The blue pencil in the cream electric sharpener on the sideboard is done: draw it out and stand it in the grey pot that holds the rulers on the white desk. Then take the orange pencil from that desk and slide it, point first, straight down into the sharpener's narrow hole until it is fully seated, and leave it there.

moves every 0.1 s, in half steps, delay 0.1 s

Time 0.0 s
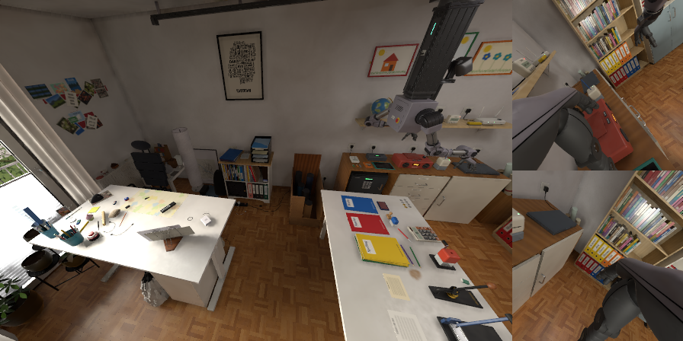C534 R972750589500600500598500481096t515488623i526605624m505606625r484606622l460602603e868690579 L909720692500600500402500519096t515512623i526395624m505394625r484394622l460398603e813678735

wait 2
Lr501511501l500502501
Lr504542494l505524507
Lr505563467l511553495
Lr504552447l512561467
Lr501524456l507540453
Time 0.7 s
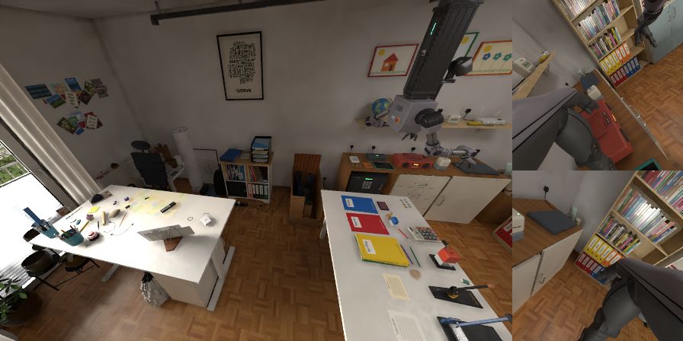C534 R972750589500600500598500481096t515488623i526605624m505606625r484606622l460602603e868690579 L909720692500600500402500519096t515512623i526395624m505394625r488436615l466424610e813678735

Lr500504478l502512465
Lr500501493l499498484
Lr500500495l500499494
L516518497500496500500t500497501i500503501m500504500l500500496
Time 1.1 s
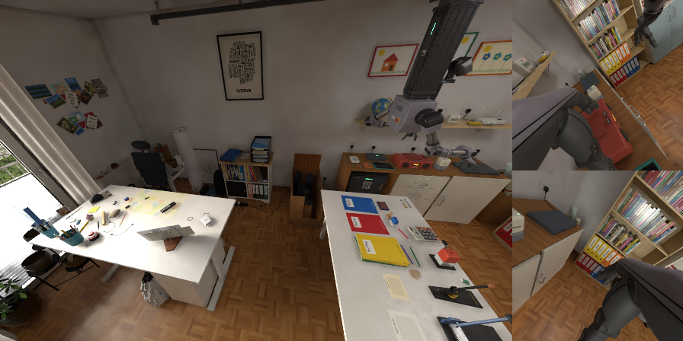C534 R972750589500600500598500481096t515488623i526605624m505606625r484606622l460602603e868690579 L909720692500600500402500519096t515512623i526395624m505394625r489461570l473463563e813678735

L539548490500492500500t500493501i499507501m500507500
L555568479500488500500t500490501i499510501m500510500
L565572477500486500500t500489501i499510500m500511500
L570570483500486500500t500489500i499510500m500511500
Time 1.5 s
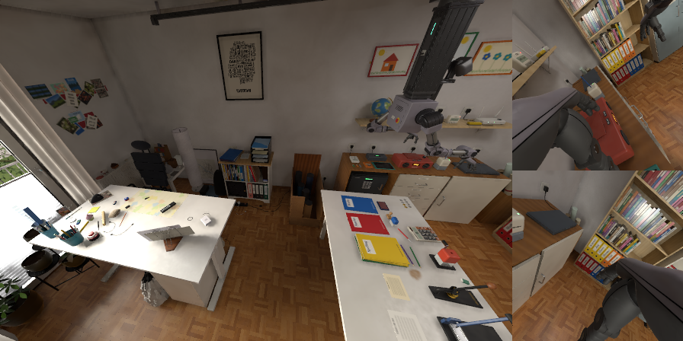C534 R972750589500600500598500481096t515488623i526605624m505606625r484606622l460602603e868690579 L915727691500600500401500515093t515507624i525400626m505399625r489460566l473463560e815693715

L577568486502484500500t500489500i499510500m500511500
L581562489502482498500t500489500i499511500m500511500
L588556492502482498500t500489500i499510500m500511500
L589546500502480500500t500489500i499510500m500511500
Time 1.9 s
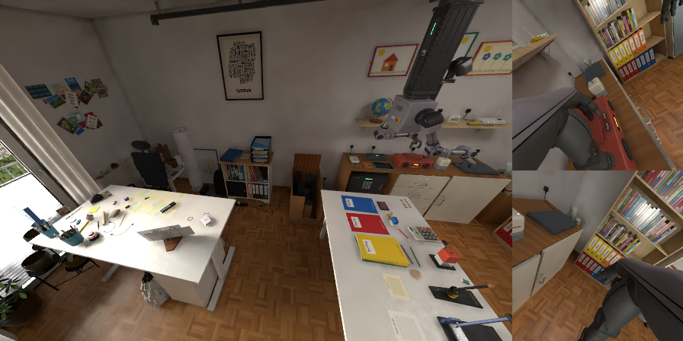C534 R972750589500600500598500481096t515488623i526605624m505606625r484606622l460602603e868690579 L931742687499600500400499503066t515494624i524413626m505413625r489460566l473463559e829704695

L594536505502478500500t500490500i499510500m500511500
L601524510502478498500t500491500i499511500m500511500
L600508516502478498500t500491500i499506500m500505500
L601492524500478498500t500497500i499506500m500505500
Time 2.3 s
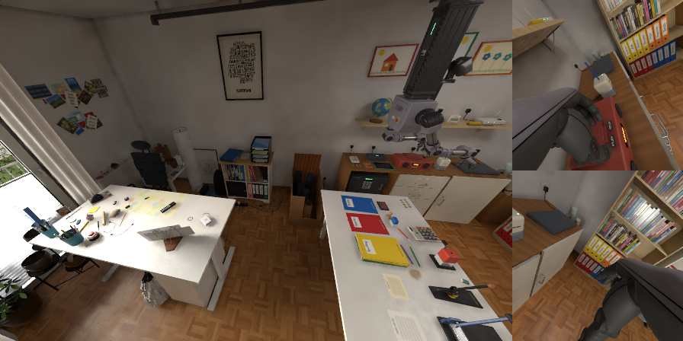C534 R972750589500600500598500481096t515488623i526605624m505606625r484606622l460602603e868690579 L950752686499600500401499489040t515481625i523426626m505426625r489460566l473463559e848705687

L596478531500478498500t500496500m500503500
L593466536502478498500t500498499i500503499m500502499
L587454537502480500500t500492498i500505499m500504499r500500498l500500499
L581448538502482500500t500498500i500500499m500501500r500499500l500499500
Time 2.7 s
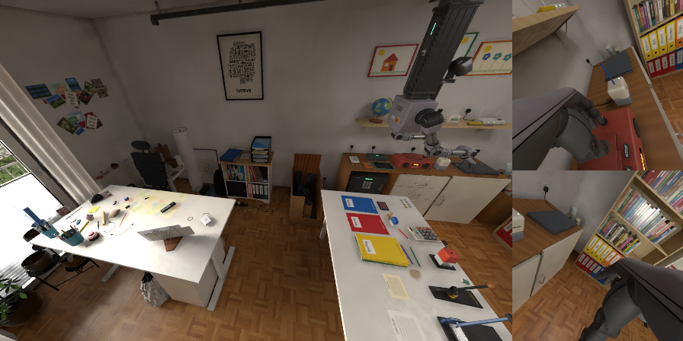C534 R972750589500600500598500481096t515488623i526605624m505606625r484606622l460602603e868690579 L974749692500600500404500471026t515475625i522433626m505433625r489460566l473463559e869701685

L571446537502484500500t500498500i500501500m500501500
L553454530500488500500t500502501i500498501m500499501r500500501l500500501
L525476516
Li500499500
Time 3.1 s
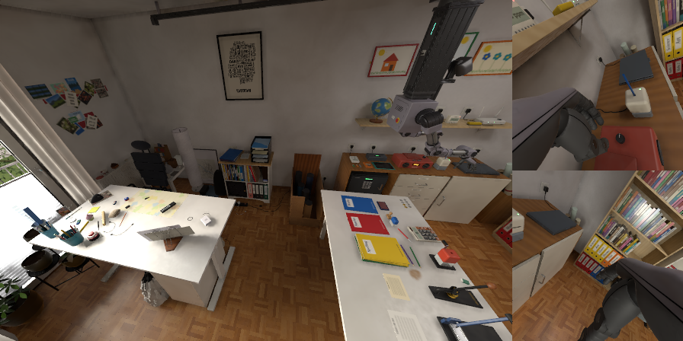C534 R972750589500600500598500481096t515488623i526605624m505606625r484606622l460602603e868690579 L988739699499600500408499461022t515472624i522435625m505434625r489459566l473462559e886692686

L498502498
L502500500502500498500
hold
L498500500
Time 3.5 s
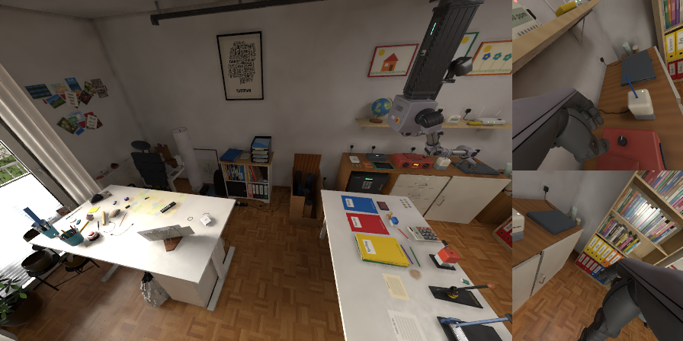C534 R972750589500600500598500481096t515488623i526605624m505606625r484606622l460602603e868690579 L990737700500600500409500460024t515473624i522434625m505434626r489460566l473462560e886692686

hold
hold
B500501497
B501502489
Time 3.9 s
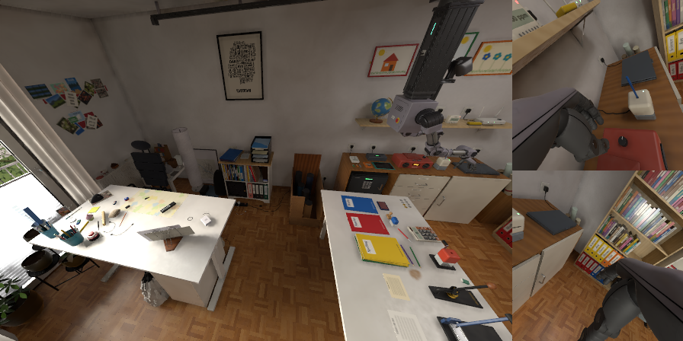C534 R972750589500600500598500481096t515488623i526605624m505606625r484606622l460602603e868690579 L990737700500600500409500460024t515473624i522434625m505434626r489460566l473462560e886692686

B502505476
B504508462
B505511449
B506512440
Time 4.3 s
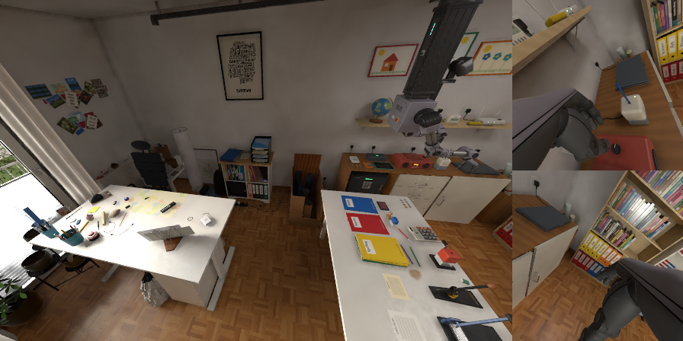C534 R970750581500600500597500474096t515488623i526605624m505606625r484606622l460602603e866690578 L996737691500600500406500466024t515473624i522434625m505434626r489460566l473462560e891692683

B507514433
B507515427
B507515425
B507515426
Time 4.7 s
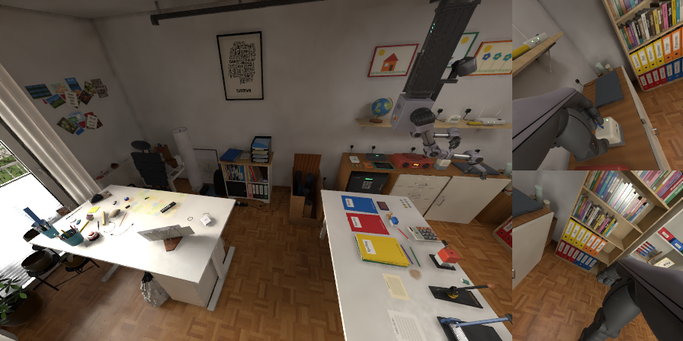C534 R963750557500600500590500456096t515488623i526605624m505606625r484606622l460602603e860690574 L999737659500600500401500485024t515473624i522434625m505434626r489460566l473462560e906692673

B507515430
B507514434
L500500500 B506511443
B505509454
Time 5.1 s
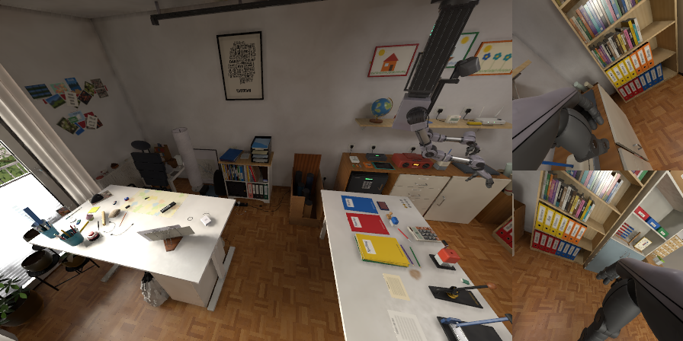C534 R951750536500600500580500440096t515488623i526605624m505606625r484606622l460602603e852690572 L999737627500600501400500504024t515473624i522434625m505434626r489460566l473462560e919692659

B503507465
B502505479
hold
hold
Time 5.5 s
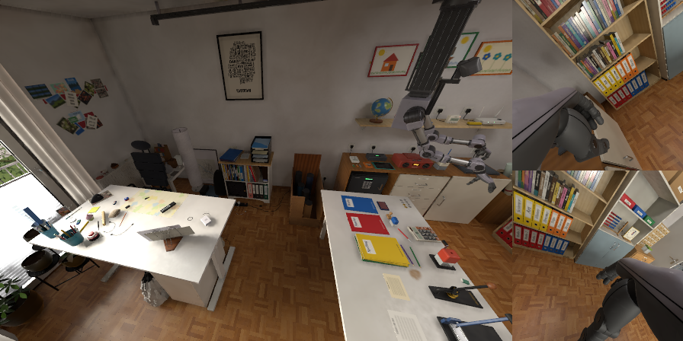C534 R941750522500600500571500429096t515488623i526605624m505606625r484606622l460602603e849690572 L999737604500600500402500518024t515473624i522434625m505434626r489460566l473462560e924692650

hold
hold
hold
L509500545500494500500
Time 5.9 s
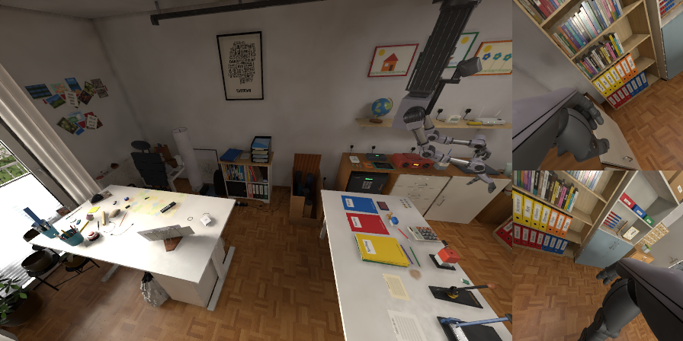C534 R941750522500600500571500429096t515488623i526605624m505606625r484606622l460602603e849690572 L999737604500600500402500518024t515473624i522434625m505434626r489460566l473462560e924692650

L519500590500486500500
L524500614500484500500
L524500610500484500500
L524500610500484500500
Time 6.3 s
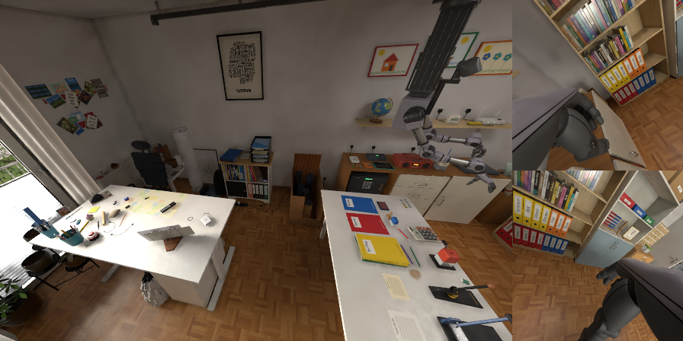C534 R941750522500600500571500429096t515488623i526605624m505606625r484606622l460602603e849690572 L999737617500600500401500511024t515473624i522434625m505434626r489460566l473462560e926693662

L521500608500484500500
L521498608500484500500
L523500606500484502500
L523500608500484500500
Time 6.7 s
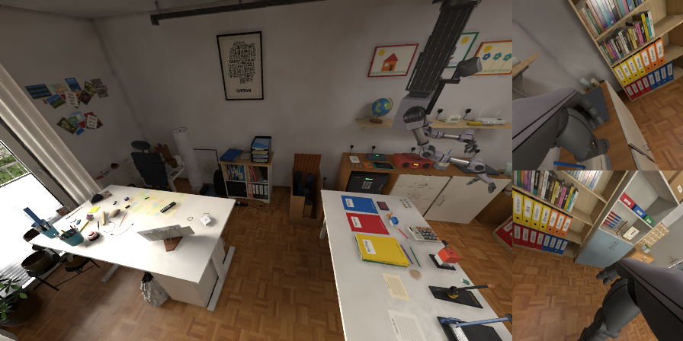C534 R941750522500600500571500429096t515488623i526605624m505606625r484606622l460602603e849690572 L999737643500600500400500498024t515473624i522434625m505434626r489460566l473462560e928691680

L524498610500484500500
L521498606500484500500
L523498608500484500500
L522500602500486500500
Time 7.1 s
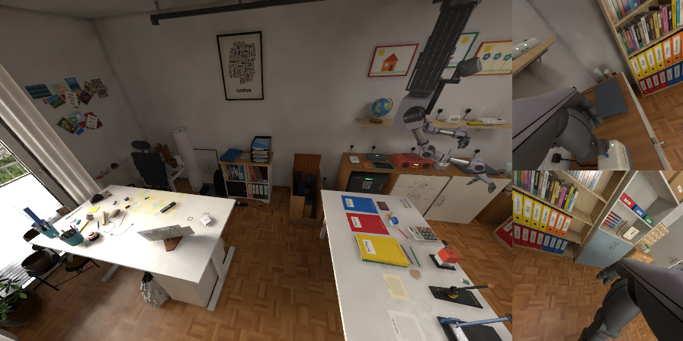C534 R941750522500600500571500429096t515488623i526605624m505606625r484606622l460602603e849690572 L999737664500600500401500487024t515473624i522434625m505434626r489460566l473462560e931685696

L519500590502488500500
L511500553502492500500
L503500516
L500500500
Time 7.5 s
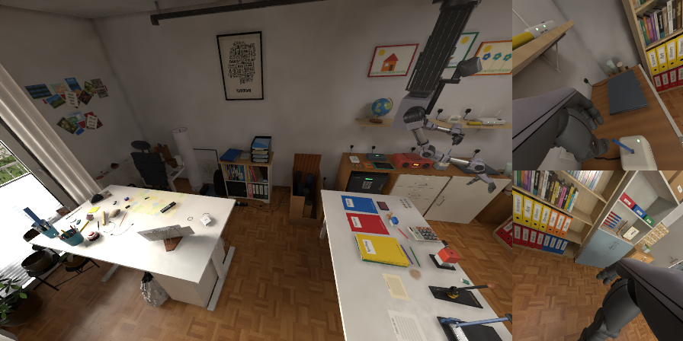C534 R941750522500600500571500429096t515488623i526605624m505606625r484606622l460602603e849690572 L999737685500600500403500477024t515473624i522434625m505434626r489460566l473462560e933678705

hold
L500504500
L500526498
L500550498
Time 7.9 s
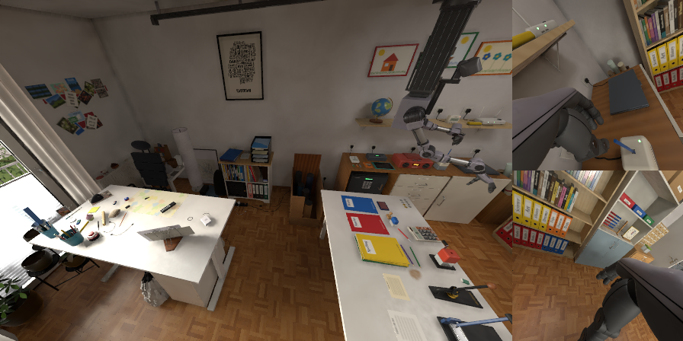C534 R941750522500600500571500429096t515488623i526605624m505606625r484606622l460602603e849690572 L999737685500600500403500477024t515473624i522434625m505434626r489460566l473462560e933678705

L500558498
L500556500
L500546498
L500536498
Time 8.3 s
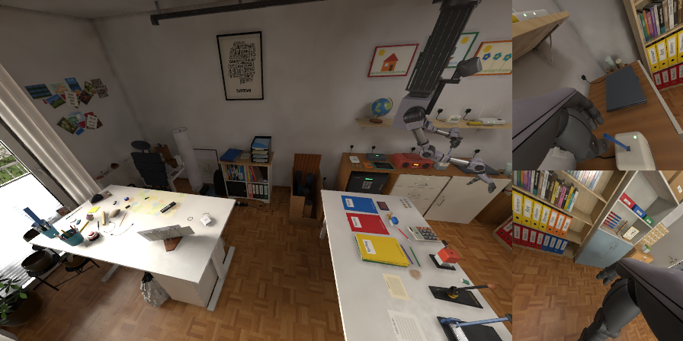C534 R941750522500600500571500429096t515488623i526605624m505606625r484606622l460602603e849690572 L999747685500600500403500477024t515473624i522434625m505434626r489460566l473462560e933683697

L500528500
L500524500
L500514500
hold
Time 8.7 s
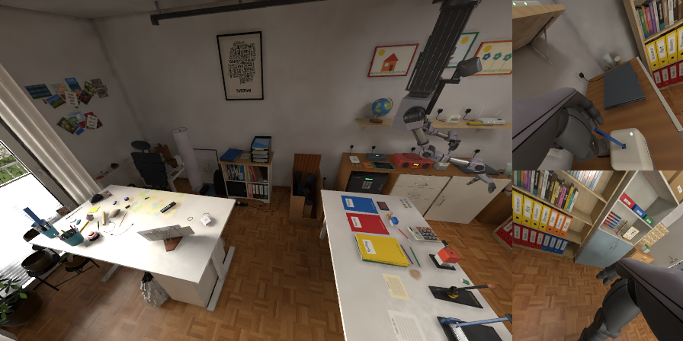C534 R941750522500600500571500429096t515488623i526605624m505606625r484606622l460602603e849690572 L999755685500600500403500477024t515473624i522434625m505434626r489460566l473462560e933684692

L500500502500498500500
hold
hold
Lt500498500i500501500m500502500
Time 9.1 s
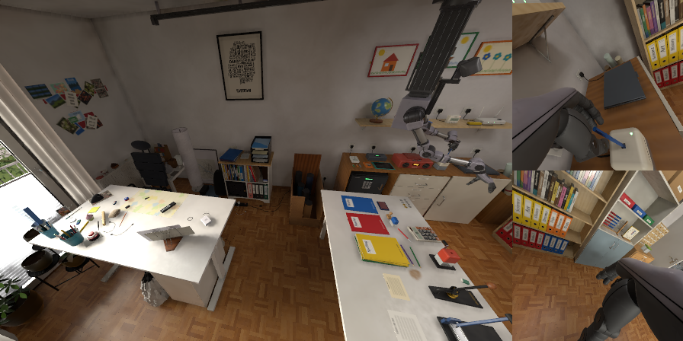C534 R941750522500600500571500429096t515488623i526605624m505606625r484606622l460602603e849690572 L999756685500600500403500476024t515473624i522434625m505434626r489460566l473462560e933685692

Lt500495500i500504500m500506500
Lt500495500
Lt500495500i500505500m500506500
Lt500496500i500505500m500506500
Lt500496500i500505500m500506500
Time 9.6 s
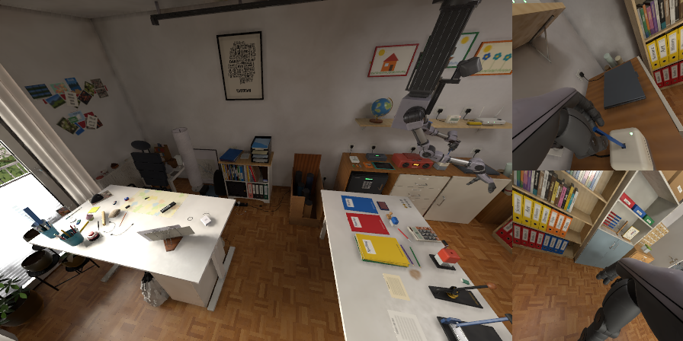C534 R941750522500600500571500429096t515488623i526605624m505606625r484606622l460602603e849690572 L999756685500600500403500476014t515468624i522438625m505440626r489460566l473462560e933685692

Lt500496500i500505500m500506499
Lt500495500i500505500m500506499
Lt500495500i500505500
Lt500497500
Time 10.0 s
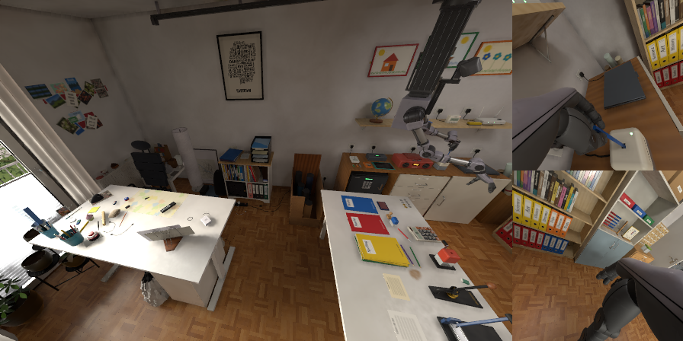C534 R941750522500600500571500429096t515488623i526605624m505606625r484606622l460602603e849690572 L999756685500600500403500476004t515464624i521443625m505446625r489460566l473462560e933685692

Lt500496498m500500499r500500499l500500499
Lt501493497i500504498m500501499r500500497l500500497
L500496500
L500476500t501493498i500505498m500503499r500500497
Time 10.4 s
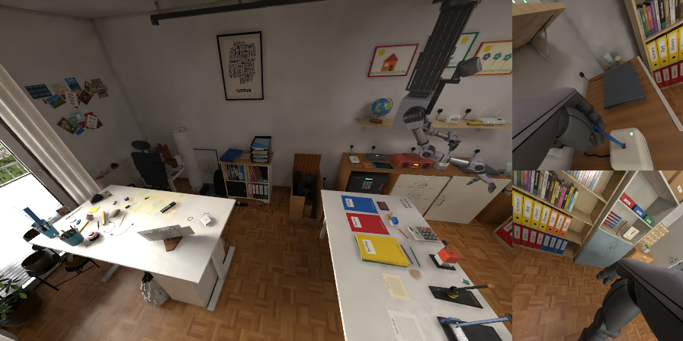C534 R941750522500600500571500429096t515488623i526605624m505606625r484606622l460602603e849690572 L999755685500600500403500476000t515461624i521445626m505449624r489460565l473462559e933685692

L500456500m500504499r500500497l500500498
L500446502l500500498
L497446496m500502499r500500497l500500498
L489440483500502498500i500506498r500500497l500500498
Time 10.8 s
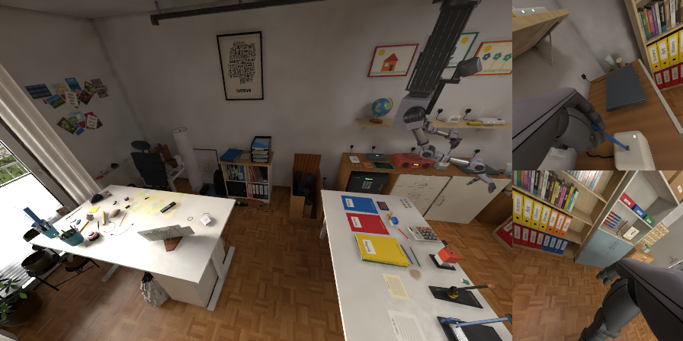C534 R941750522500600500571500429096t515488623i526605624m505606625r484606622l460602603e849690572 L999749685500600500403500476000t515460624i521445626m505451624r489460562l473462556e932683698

L477436467499502496500
L468438442501504494500
L465440423501504494500m500500501r500499499l500499498
L464442413501504494500
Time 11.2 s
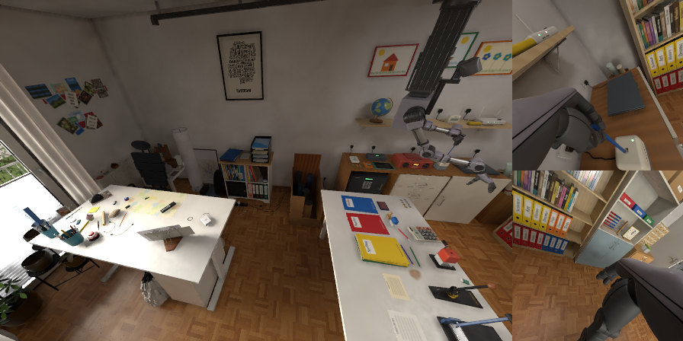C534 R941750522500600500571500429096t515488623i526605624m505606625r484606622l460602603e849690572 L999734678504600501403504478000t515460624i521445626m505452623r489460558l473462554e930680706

L462440413501504492500
L460440415501504492500
L457440420501504492500
L451438423501506492500
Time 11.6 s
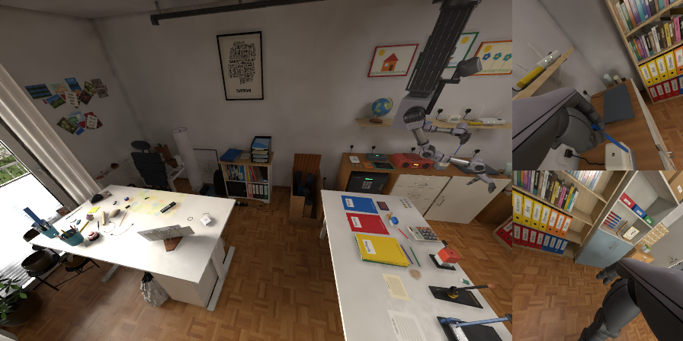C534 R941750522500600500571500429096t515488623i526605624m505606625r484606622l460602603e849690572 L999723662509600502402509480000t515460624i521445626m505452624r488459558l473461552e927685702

L446436428501506494500t502495499m500500499r500499499l500499500
L443436432501504494500
L441436435501504492500
L438436439503504491500
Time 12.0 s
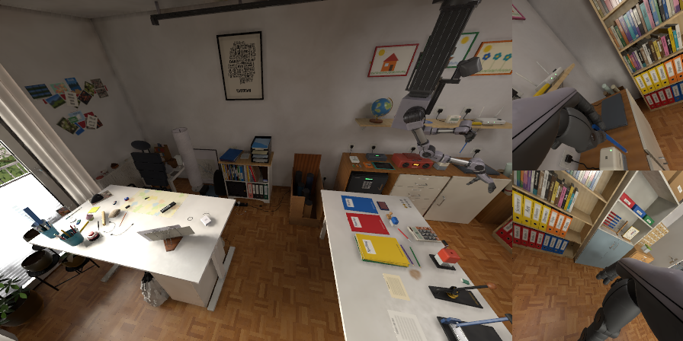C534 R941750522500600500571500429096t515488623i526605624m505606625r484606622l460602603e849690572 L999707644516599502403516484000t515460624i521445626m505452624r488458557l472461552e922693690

L434434442503504493500
L431434446501504494500
L434438452501504494500
L459464470
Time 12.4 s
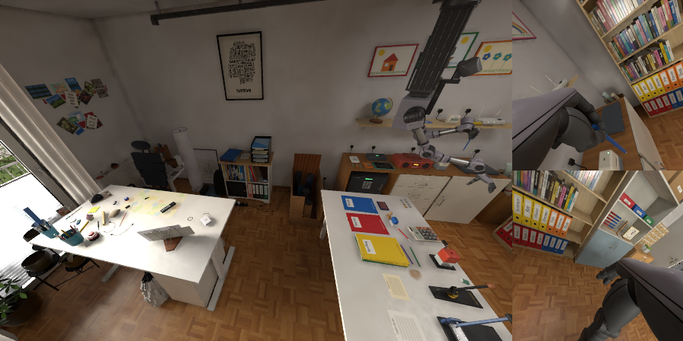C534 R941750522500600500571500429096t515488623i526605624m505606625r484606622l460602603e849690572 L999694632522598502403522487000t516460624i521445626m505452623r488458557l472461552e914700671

L486488488
hold
hold
hold
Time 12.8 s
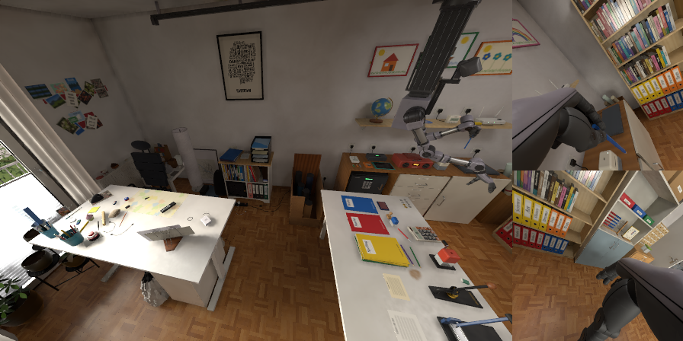C534 R941750522500600500571500429096t515488623i526605624m505606625r484606622l460602603e849690572 L992688627524597503404524488000t516460624i521445626m505452623r488458557l472461552e910701662

hold
R500500498
R496502490498504498500
R490502477495508495500 Lt500495498i499507498m500500501
R484504464494514491500
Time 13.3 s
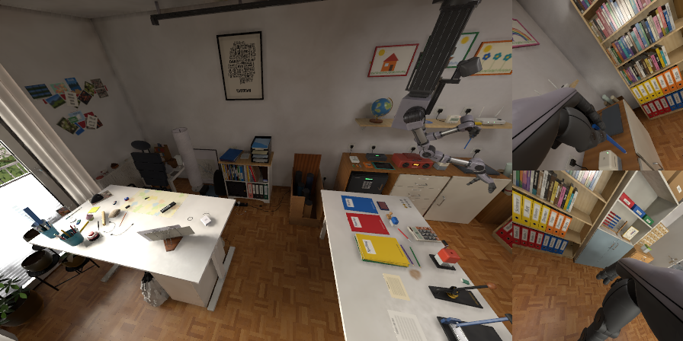C534 R941750521500600499570499429096t515488623i526605624m505606625r484606622l460602603e849690572 L992688627524597503404524488000t516460624i521445626m505452623r488458557l472461552e910701662

R477506447492520487500
R471506434487524484500
R463504421485526480500
R458498414482528475500
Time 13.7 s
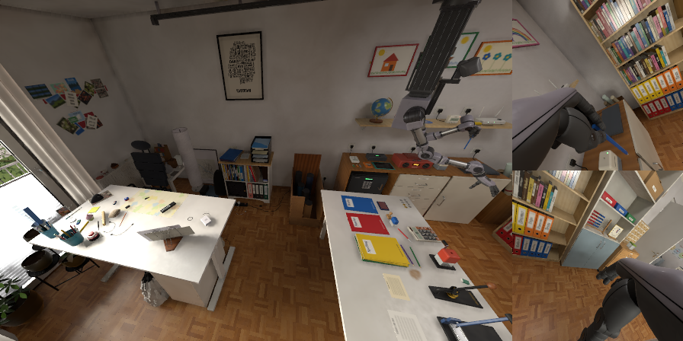C534 R936751510509599492559488420096t515488623i526605624m505606625r484606622l460602603e844692569 L992688627524597503404524488000t515460624i521446626m505452624r488458557l472461552e910701662

R453490406479528469500 L500500500
R446484405478524463500
R440478404477520459500
R434470407477516457500
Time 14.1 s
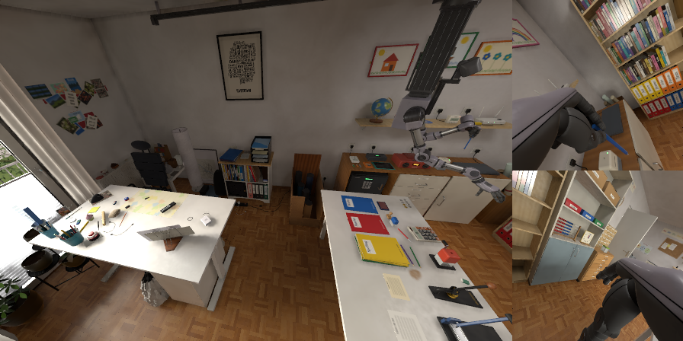C534 R927749489528593475537465414096t515488623i526605624m505606625r484606622l460602603e835695564 L992688627524597503404524488000t515460624i521446626m505452624r488458557l472461552e910701662

R431460414476510453500
R431450426476498453500
R429438434475484455500
R425424447470468462500
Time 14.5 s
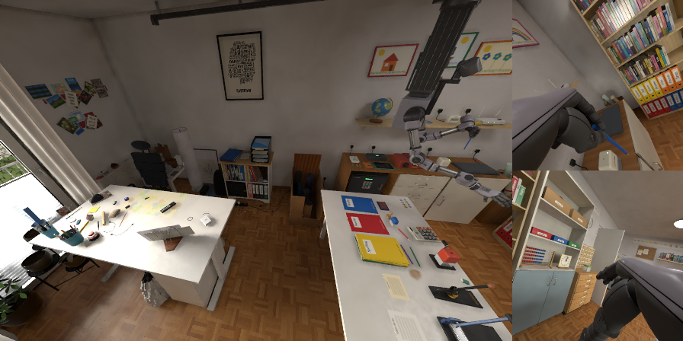C534 R914740470554573458515442420096t515488623i526605624m505606625r484606622l460602603e821698559 L992688627524597503404524488000t515460624i521446626m505452624r488458557l472461552e910701662

R428416469464452477500
R434416494457442497500
R438426518454436514500
R435444537453432526500
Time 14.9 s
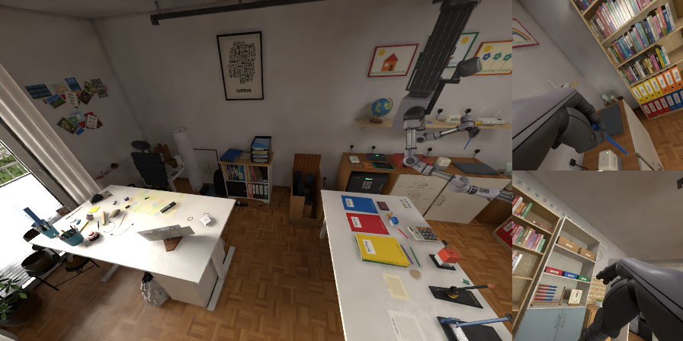C534 R899722463578551464527421445096t515488623i526605624m505606625r484606622l460602603e801696550 L992688627523597503404524488000t515460624i521446626m505452624r488458557l472461552e910701662

R428466546459432535500
R421484549466434540500
R409496549473438547500
R400506544478444550500
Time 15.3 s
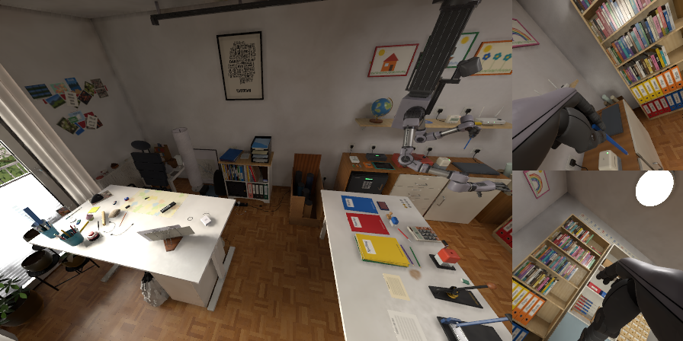C534 R883714473576563487563423494096t515488623i526605624m505606625r484606622l460602603e782688541 L992688627524597503404524488000t515460624i521446626m505452624r488458557l472461552e910701662

R395510539482448552500
R392510532486454553500
R390506522488460553500
R393502515490466552500
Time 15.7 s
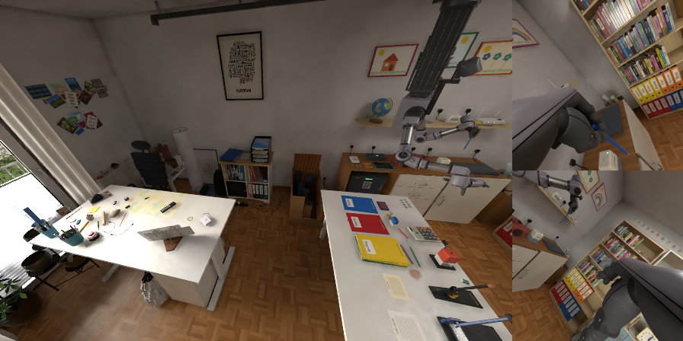C534 R860717482549587501583454531096t515488623i526605624m505606625r484606622l460602603e769678536 L992688627524597503404524488000t515460624i521446626m505452624r488458557l472461552e910701662

R402496510491472548500
R418492505494478539500
R428490504495484533500
R445492501498488527500
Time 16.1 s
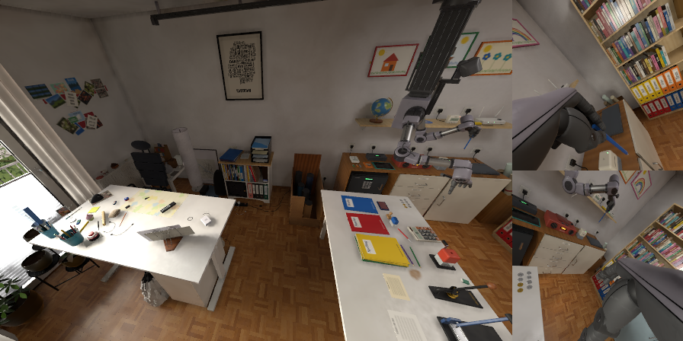C534 R839717485518598501585484550096t515488623i526605624m505606625r484606622l460602603e761669532 L992688627524597503404524488000t515460624i521446626m505452624r488458557l472461552e910701662

R464494500499492518500
R482496499500496510500
R494498501
hold
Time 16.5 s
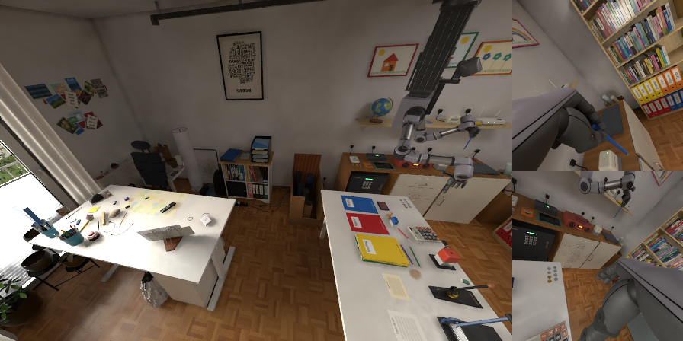C534 R827716485501600500582500557096t515488623i526605624m505606625r484606622l460602603e759666531 L992688627524597503404524488000t515460624i521446626m505452624r488458557l472461552e910701662

hold
R500500500
B500498499
B499493496
B498486491
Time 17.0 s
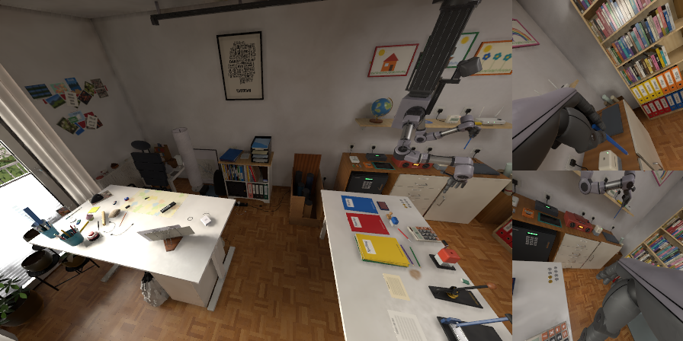C534 R827716485500600500582500557096t515488623i526605624m505606625r484606622l460602603e759666531 L992688627524597503404524488000t515460624i521446626m505452624r488458557l472461552e910701662

B497480486
B497473482
B496466478
B495460473
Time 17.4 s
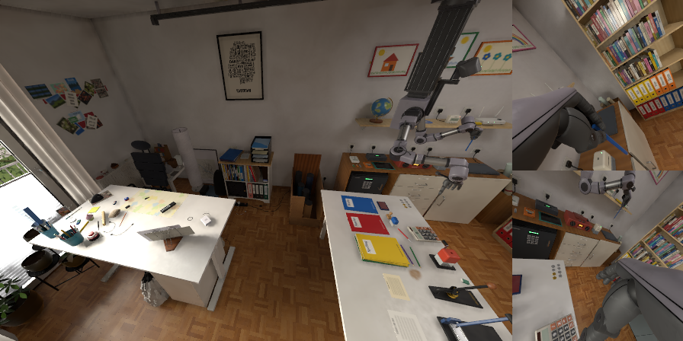C534 R815716480500600500584500554096t515488623i526605624m505606625r484606622l460602603e748666529 L985688616524597502403524492000t515460624i521446626m505452624r488458557l472461552e904701654

B493455470
B493450466
B492446464
B491441460
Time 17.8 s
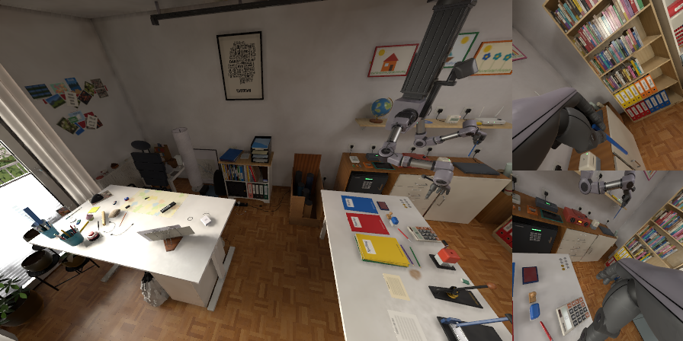C534 R785716471500600500589500546096t515488623i526605624m505606625r484606622l460602603e723666525 L967688591524597500403524500000t515460624i521446626m505452624r488458557l472461552e890701636

B490436457
B490434456
B490432455
B489431454
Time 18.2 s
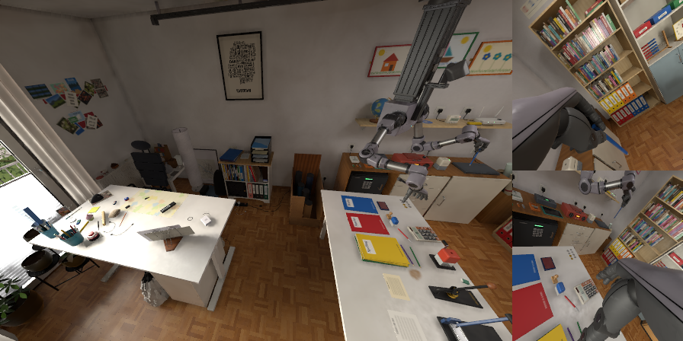C534 R742716463500600500594500534096t515488623i526605624m505606625r484606622l460602603e687665525 L937688559524597497404524513000t515460624i521446626m505452624r488458557l472461552e867701613

B489428451
B489428451
B489429452
B488429452
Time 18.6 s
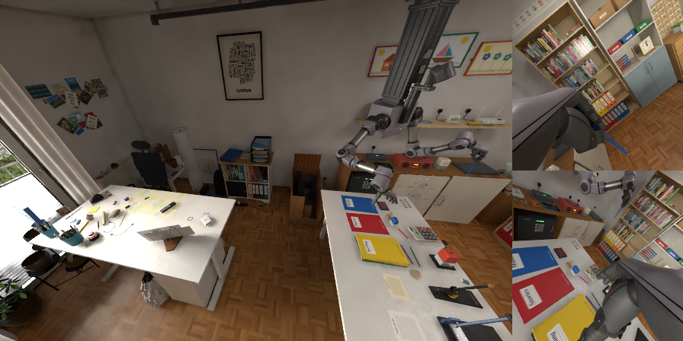C534 R698715460500600500597500522096t515488623i526605624m505606625r484606622l460602603e647665529 L904688531523597494406524525000t515460624i521446626m505452624r488458557l472461552e838701591

B489431454
B489431454
B490434456
B491439459
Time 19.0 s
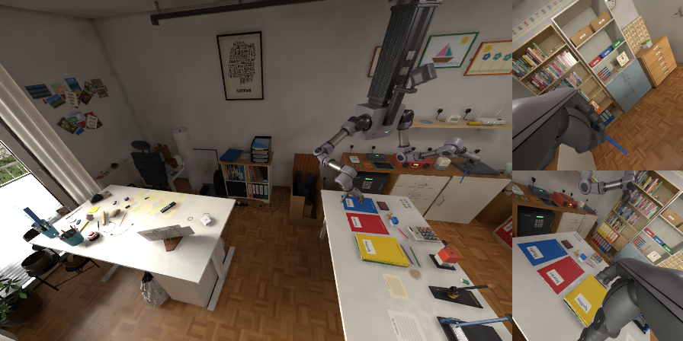C534 R643715465500600500600500506096t515488623i526605624m505606625r484606622l460602603e608665539 L858688501522597490411524540000t515460624i521446626m505452624r488458557l472461552e806701573

B492443461
B492447464
B493451467
B494456470
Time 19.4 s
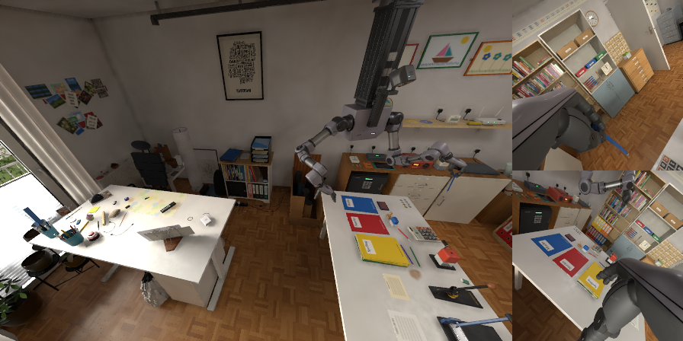C534 R603715474500600500600500494096t515488623i526605624m505606625r484606622l460602603e577665552 L821688485520597488417524550000t515460624i521446626m505452624r488458557l472461552e777701562

B495462474
B496468479
B497474483
B497481487
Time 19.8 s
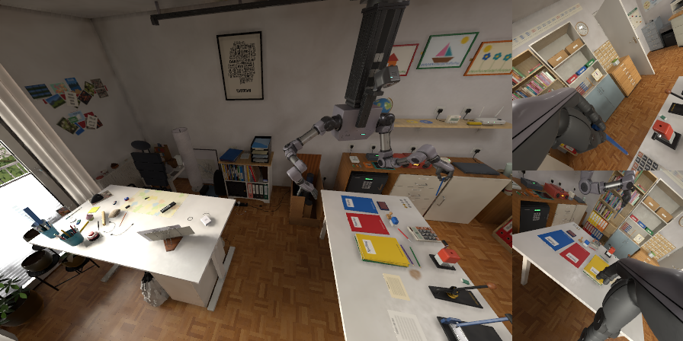C534 R576716483500600500599500486096t515488623i526605624m505606625r484606622l460602603e557665563 L794688476519597486421524556000t515460624i521446626m505452624r488458557l472461552e757701557

B498488492
B500495497
B502497498
B505494494
